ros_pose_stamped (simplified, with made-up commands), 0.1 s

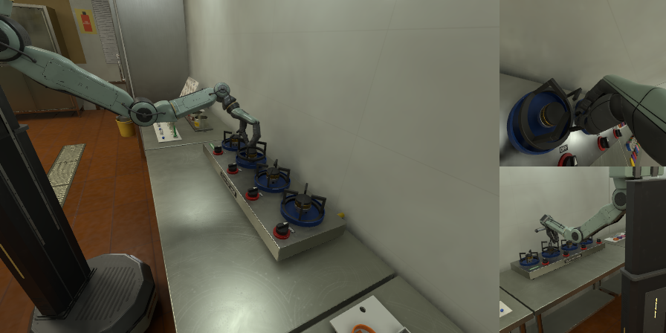R 815 219 191, 5 -29 -96, 96 -24 13, 1, tips 20 46 148, 28 66 151, 5 66 150, -16 60 145. Base. Camera 754 -754 603, 6 87 -48, 100 -4 4
pose: {position: {x: 0.8153, y: 0.2191, z: 0.1913}, orientation: {x: 0.786, y: 0.600, z: -0.066, w: 0.131}}
gripper: {position: 0.0011}
thumb: {thumb_x: 0.0202, thumb_y: 0.0458, thumb_z: 0.1484}
index: {index_x: 0.0279, index_y: 0.0661, index_z: 0.1506}
middle: {middle_x: 0.0051, middle_y: 0.0658, middle_z: 0.1502}
ring: {ring_x: -0.0157, ring_y: 0.0597, ring_z: 0.1450}
base: {forward: 0.0000, left: 0.0000, turn_left: 0.000}

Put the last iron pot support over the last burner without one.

pose: {position: {x: 0.8145, y: 0.2187, z: 0.1810}, orientation: {x: 0.786, y: 0.601, z: -0.062, w: 0.130}}
gripper: {position: 0.0000}
thumb: {thumb_x: 0.0244, thumb_y: 0.0909, thumb_z: 0.1243}
index: {index_x: 0.0251, index_y: 0.0329, index_z: 0.1323}
middle: {middle_x: 0.0060, middle_y: 0.0535, middle_z: 0.1438}
ring: {ring_x: -0.0154, ring_y: 0.0590, ring_z: 0.1451}
